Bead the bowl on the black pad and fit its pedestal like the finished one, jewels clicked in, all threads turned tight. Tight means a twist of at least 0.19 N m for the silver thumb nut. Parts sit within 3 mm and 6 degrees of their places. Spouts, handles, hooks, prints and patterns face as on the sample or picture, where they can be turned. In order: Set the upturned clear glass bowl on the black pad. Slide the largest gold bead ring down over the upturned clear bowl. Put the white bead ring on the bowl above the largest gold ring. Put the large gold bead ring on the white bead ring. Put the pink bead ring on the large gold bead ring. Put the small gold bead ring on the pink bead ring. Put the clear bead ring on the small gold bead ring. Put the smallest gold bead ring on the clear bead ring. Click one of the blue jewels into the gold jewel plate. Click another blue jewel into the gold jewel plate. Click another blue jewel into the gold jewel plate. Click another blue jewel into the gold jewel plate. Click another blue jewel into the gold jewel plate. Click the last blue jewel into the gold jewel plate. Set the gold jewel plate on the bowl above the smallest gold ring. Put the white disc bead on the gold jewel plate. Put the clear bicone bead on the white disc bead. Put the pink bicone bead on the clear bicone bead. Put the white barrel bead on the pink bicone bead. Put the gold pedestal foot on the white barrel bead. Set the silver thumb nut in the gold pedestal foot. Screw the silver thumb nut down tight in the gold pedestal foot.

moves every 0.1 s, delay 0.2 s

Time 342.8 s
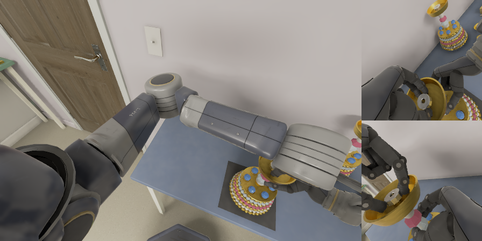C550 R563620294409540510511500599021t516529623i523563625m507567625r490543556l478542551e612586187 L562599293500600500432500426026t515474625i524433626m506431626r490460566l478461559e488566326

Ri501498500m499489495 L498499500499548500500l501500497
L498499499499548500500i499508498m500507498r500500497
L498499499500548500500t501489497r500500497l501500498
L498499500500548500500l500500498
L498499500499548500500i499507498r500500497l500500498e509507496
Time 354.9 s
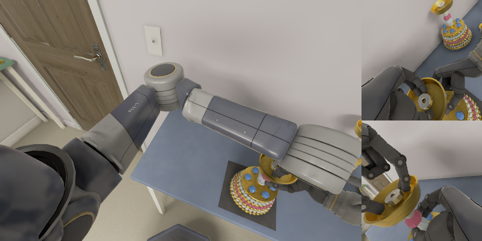C550 R564619294409541510511500599022t516528623i524563625m507567624r490543556l478542551e612585187 L562598293500600500440500420030t515476625i523430626m507430625r491460566l478461560e490560326

L499500499500508500500t500497499i500502499m500502499
L498500499500515500500t500492498i500503499m500504499r500500498l500500498e485500508
L498500500500529500500t501489496i499504498m500506498r500500497l501500497
L498500500499542500500t500491497m500505498
L498500500499547499500t500490497i499505499m500506498r500500497l501499497e461514513
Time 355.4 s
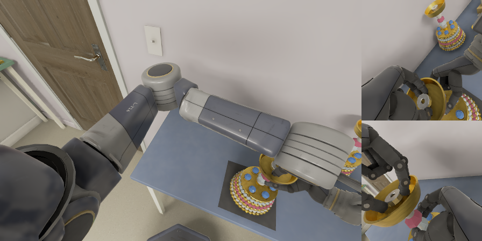C550 R563620294409541510511500599022t516528623i524563625m507567624r490543556l478542551e612586187 L562599293499600500430500428025t516473625i524433625m506432625r491460566l478461559e487560327

L498500500500548499500t499489497r500500497
L498499499500547500500t499487497i500506499m500506498l500500498
L499499500500546500500m500507498r499500497l500500498
L499500500499546499500t500487497l500500498
L499499500499546499500r500500497l500499498
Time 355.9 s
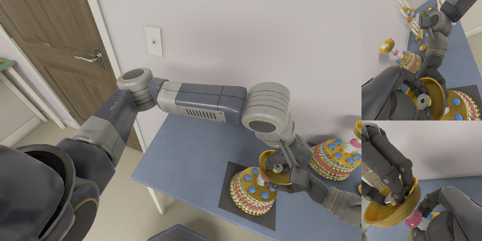C550 R564620294409541510511500599022t516528623i524563625m507567624r490543556l478542551e612586187 L562600293499600500400499506023t516472624i523434625m506432625r491460561l479460555e470568333

L499499500500547500500r500499498l500499498
L499500499501547500500e530499491
L499499499500538499500
L499499499500525500500t499488497i499504499m500505499r500499499l500499499
L499499499500513500500t499495499i500502500m500502500
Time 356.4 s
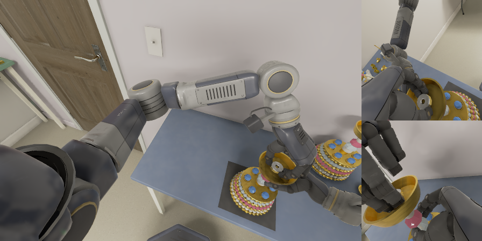C550 R564620294409541510511500599022t516528623i524563625m507567624r490543556l478542551e612586187 L562600294500600500441500581023t516473624i524435625m507433625r490459558l478459552e478573330

L499499498501506500500t500501500i500499500m500499500r500501500l500500501
Rt494513496m499489496 Lt500502500i500498500m500498500r500501501l500501501
L499499499501499501500t499502500i500497500m500497500
L499498499500493501500t499503500i500495500m500495500
L498498499500486500500t499504500i500495500r500500502l501501502e489499505
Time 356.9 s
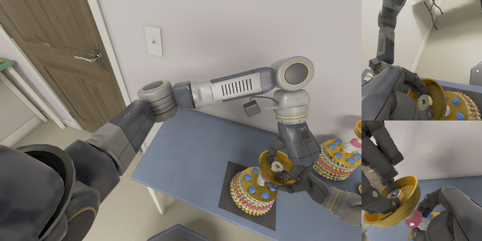C550 R564620294409541510511500599022t516528623i524563625m507567624r490543556l478542551e612586187 L562599293501600500463500593027t517475625i524434625m507432625r490460558l478459552e483572328

L498499500501473500500t499504500i500496500l501502503
L498500500501460500500t499502500m500498500r500499504l501501505
L498500499500455500500r500500504e472497509
L499499499500454500500i500499500r500501503l500500503
L499499499500454500500t500499500r500501503e490492504
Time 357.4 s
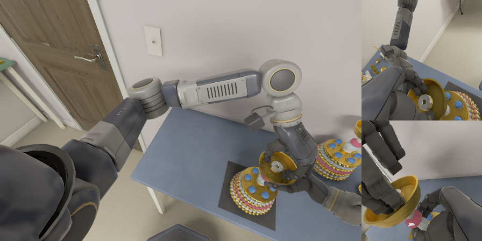C550 R563620294409541510511500599022t516528623i524563625m506567624r490543556l478542551e612586187 L562599294499600500435499576037t516480625i524428625m507428625r490460560l479461555e475573331

L499500498500454499500l500500502e502497500
L499499499500453499500
L500499499500452500500r500499501
L500499500500452500500
L500499500500452500500e538477487
